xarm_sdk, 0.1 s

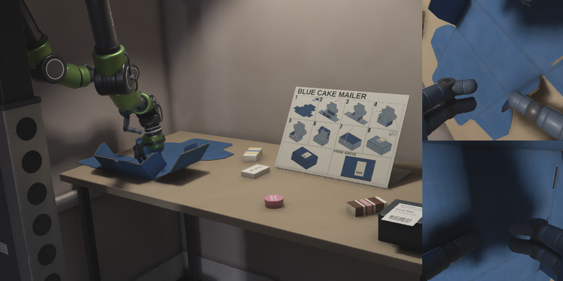R 446 30 793, 6 48 -87, -3 88 48, 31, tips 0 -24 127, 12 25 130, -12 25 130. L 558 132 890, 25 -47 -85, -54 66 -52, 34, tips 0 26 129, 12 -25 130, -12 -25 130. Base. Camera -941 -1448 1423, 74 62 -26, 62 -78 -7
right.set_servo_cartesian([445.6, 30.4, 792.5, 151.2, 4.2, 179.9])
right.set_gripper_position(211)
right.move_thumb(0.0, -23.6, 127.1)
right.move_index(11.5, 24.9, 130.3)
right.move_middle(-11.5, 24.7, 130.1)
left.set_servo_cartesian([558.0, 131.8, 890.1, -148.5, -5.2, -143.6])
left.set_gripper_position(230)
left.move_thumb(0.0, 26.3, 129.0)
left.move_index(11.5, -24.9, 130.5)
left.move_middle(-11.5, -24.9, 130.5)
base.move(0.0, 0.0, 0.0)

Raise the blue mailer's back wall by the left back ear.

right.set_servo_cartesian([442.0, 30.2, 780.2, 150.2, 3.9, 180.0])
right.set_gripper_position(356)
right.move_thumb(0.0, -44.8, 135.1)
right.move_index(11.5, 25.1, 130.2)
right.move_middle(-11.5, 24.3, 130.0)
left.set_servo_cartesian([554.9, 135.0, 889.2, -152.9, -11.1, -117.6])
left.set_gripper_position(232)
left.move_thumb(0.0, 26.3, 128.9)
left.move_index(11.5, -24.6, 130.6)
left.move_middle(-11.5, -24.6, 130.6)
base.move(-0.1, -0.1, 0.0)
